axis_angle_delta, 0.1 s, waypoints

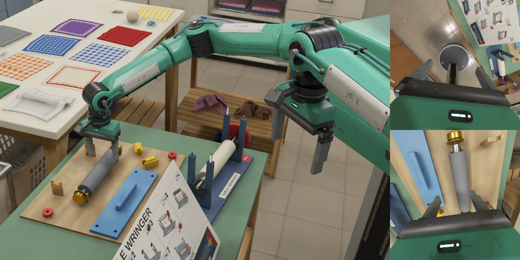R 615 -566 127, -1 1 -100, 69 -72 -1, 75. L 421 57 492, 0 0 -100, 0 -100 0, 110. Base. Camera 952 572 999, -42 -72 -55, -87 48 4

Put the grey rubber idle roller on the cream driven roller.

right position: 2.3 -1.0 -1.5; rotation: -0.70 -0.34 0.63 0.8
left position: 0.0 0.0 0.0; rotation: -0.90 -0.44 -0.03 0.1
base: 0.0 0.0 0.0
